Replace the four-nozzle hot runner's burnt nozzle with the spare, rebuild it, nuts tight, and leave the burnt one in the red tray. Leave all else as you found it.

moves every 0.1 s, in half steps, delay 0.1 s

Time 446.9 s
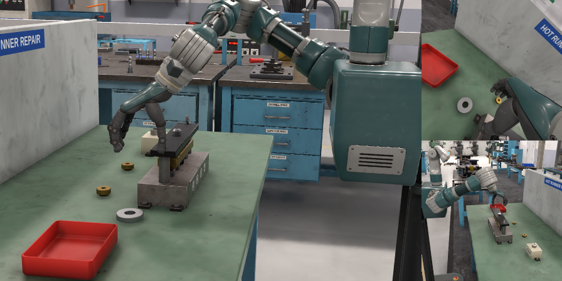C514 R468575549500600496400500509074t515502624i521591625m504591625r487592622l472593608e523509625

R539462596496490500500e580512602
R541476599497492501500e584524603
R542490602497492501500e587536598
R541500599497490501500e592546591
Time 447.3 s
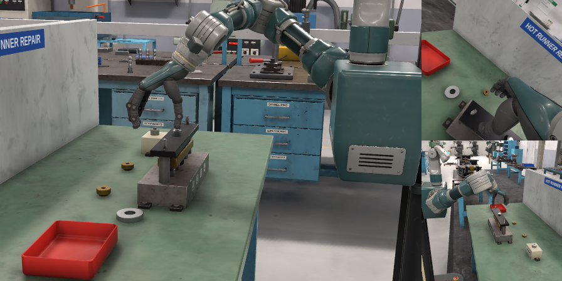C514 R475569569500600493400500502074t515502624i521591625m504591625r487592622l472593608e540513646

R538510593497492501500e590552578
R535516583498494499500e583552564
R525516561
R518514539
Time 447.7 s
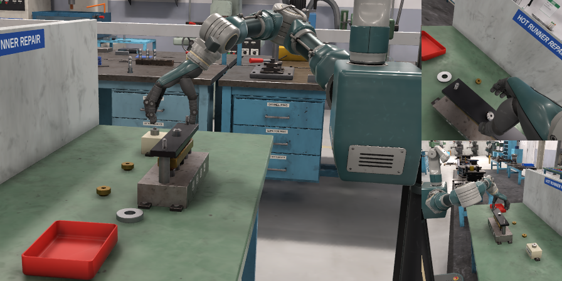C514 R482572587500600491400500498074t515502624i521591625m504591625r487592622l472593608e556522659

R510512518
hold
hold
hold
hold
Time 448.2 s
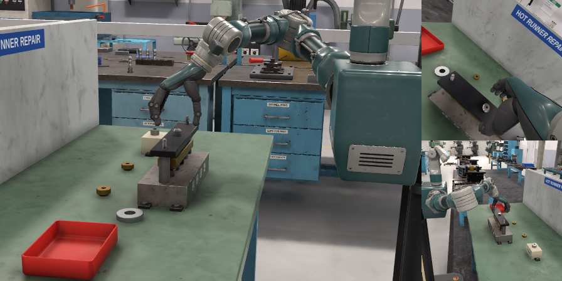C514 R483573589500600491400500498074t515502624i521591625m504591625r487592622l472593608e558524661

R500520496
R500542496500498500500t500502500i500499500r500498500l500499501
R502554497i500498500m500498500
R502548497
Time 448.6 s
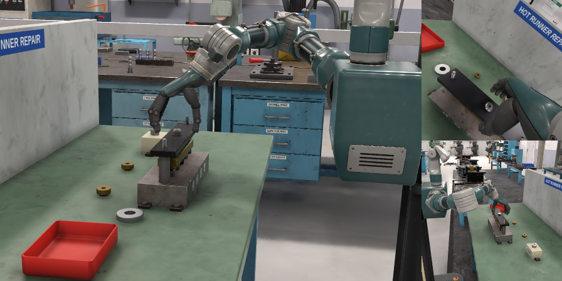C514 R483580589501600491400500497072t515504624i521590625m504591625r487590622l472591609e557527661

R502530497
R502512497
hold
Rt500504500i500496500m500497500r500498500l500498500
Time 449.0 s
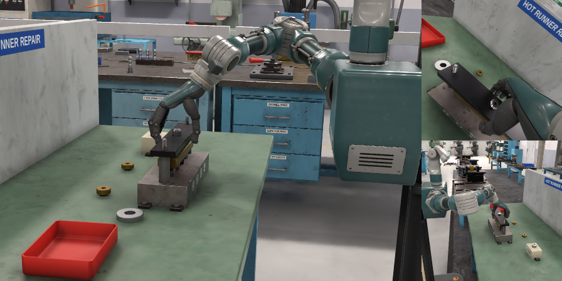C514 R483584589501600491400500497070t515504624i521589625m504589625r487590622l473590609e556529661

Rt500510500i500491500m500492500r500492500l500493500
Rt500513500i500487500m500488500r500489500l500490500
Rt500512500i500488500m500488500r500489500
Rt500499500i500501500m500488500r500488500l499491499
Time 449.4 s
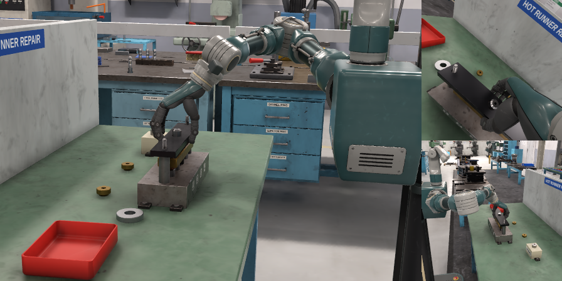C514 R483584589501600491400500497053t516512624i521581626m504579626r487579622l473579609e556529661

Rt500508499i500496499m500499499r500496500l500498500
Rt501529495i500485498m500495498r500498499
Rt503547485i499476495m500490496r500502499l500502500
Rt504550482i499473494m501487496r501496499
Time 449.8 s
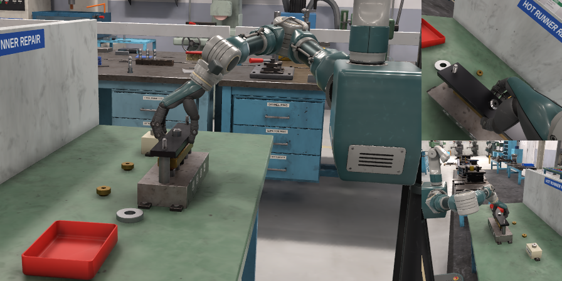C514 R483584589501600491400500497050t516514624i521581625m504579625r487576622l473577609e556529661

Rt504550481i500470493m501484496r501492499l500499500
Rt504549481l500498500
hold
Ri499470493
hold
R499496497
R499492497
R501484498
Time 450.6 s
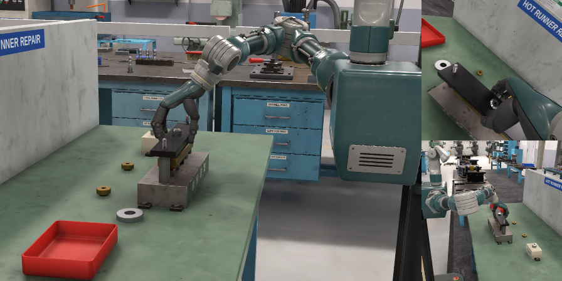C514 R483584589501600491400501497050t516515625i521581625m504578625r487575622l472575609e556529661

R503474499501502503500e512488500
R504470500
R504472498
R504472498
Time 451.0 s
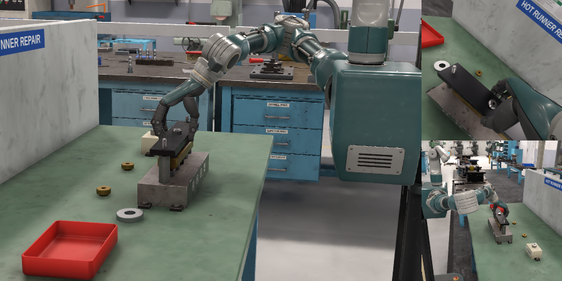C514 R483582589500600491400500498050t516515625i521581625m504578626r487575622l472575609e558527661

hold
hold
R501478498497500501500
R499468497496500500500
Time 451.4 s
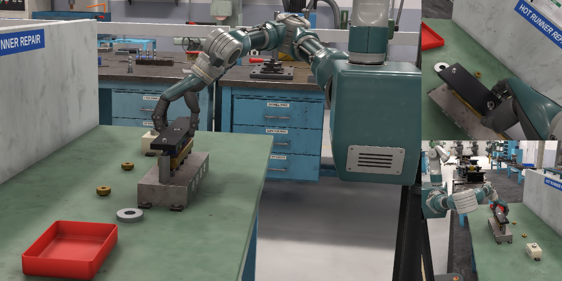C514 R483580589500600491400500498050t516515625i521581625m504578626r487575622l472575609e558527661

R499468497
hold
hold
hold
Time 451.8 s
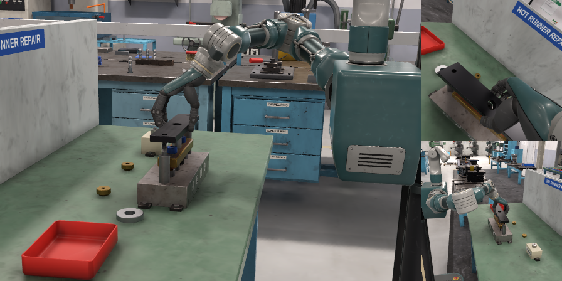C514 R483577589501599489400500498050t516515625i521581625m504578626r487575622l472575609e559526661

R503478499
R503468499499500502500
R503468499
hold
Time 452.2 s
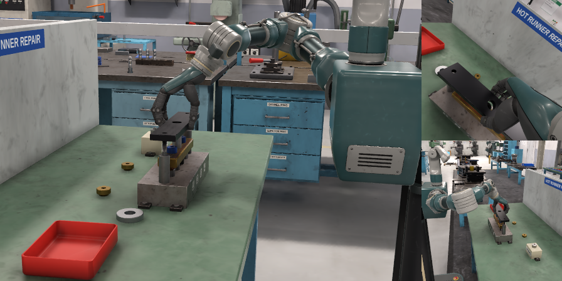C514 R483574589500599489400500498050t516515625i521581625m504578626r487575622l472575609e560526661

hold
hold
hold
R502478497
R501468498
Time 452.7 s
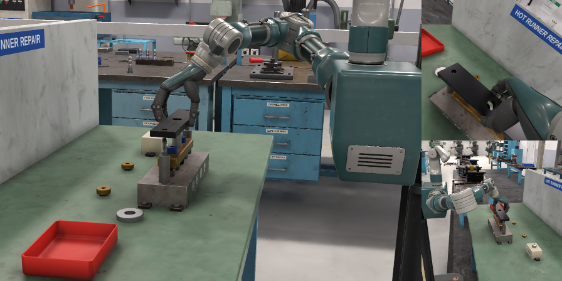C514 R483574589500599489400500498050t516515625i521581625m504578626r487575622l472575609e560526661

R494462498
R487470501
R470480502
R455492507e478494491
